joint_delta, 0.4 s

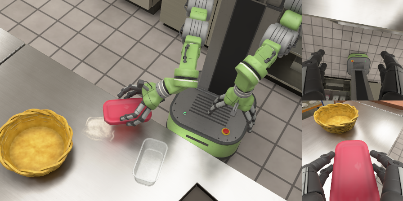R joints -15 44 40 27 97 109 -63, 755 -214 102, 41 -65 -63, -84 -55 2, 81, tips 18 -49 146, 18 48 147, -18 54 146, -18 -54 146. L joints -7 43 71 3 109 161 -154, 621 134 127, 0 0 -100, 0 -100 0, 126, tips 18 74 147, 18 -74 147, -18 -74 147, -18 74 147. Torso joints 607. Camera 1507 152 1295, -56 -20 -80, -44 89 8

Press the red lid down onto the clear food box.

R487481519534603398416500t500500501i500500500m500471498r500530499
